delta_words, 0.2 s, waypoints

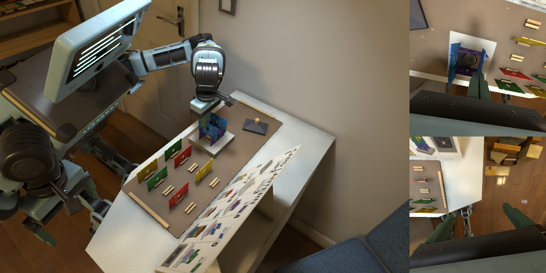R -273 525 265, 0 100 0, -43 0 -90, 110. L 18 643 686, 0 100 0, -64 0 -77, 1. Base. Camera 757, 2 72 69, 100 -3 0

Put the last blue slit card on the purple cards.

R right 0 L down 4 close 1
